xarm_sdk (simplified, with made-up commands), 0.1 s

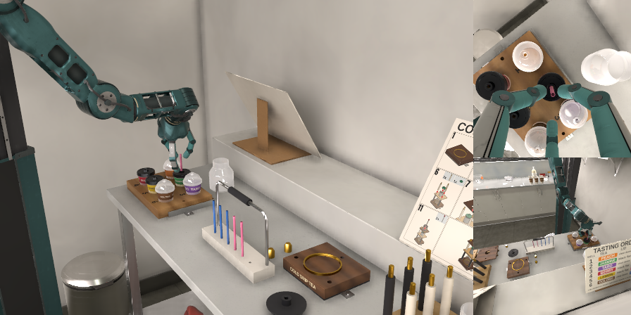R 81 515 128, -14 31 -94, 99 2 -14, 44, tips 0 -18 153, 16 9 153, -48 28 152. Base. Camera 1189 -642 736, -57 74 -36, 80 60 -3
arm.set_servo_cartesian([80.8, 515.4, 128.4, -171.6, -17.8, 88.6])
arm.set_gripper_position(256)
arm.move_thumb(0.0, -18.0, 152.6)
arm.move_index(15.7, 9.0, 152.6)
arm.move_middle(-48.0, 27.7, 152.2)
base.move(0.0, 0.0, 0.0)

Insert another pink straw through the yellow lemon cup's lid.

arm.set_servo_cartesian([84.6, 513.3, 143.6, -171.6, -17.9, 88.4])
arm.set_gripper_position(257)
arm.move_thumb(0.0, -17.4, 152.3)
arm.move_index(15.9, 9.0, 152.6)
arm.move_middle(-48.0, 27.9, 152.7)
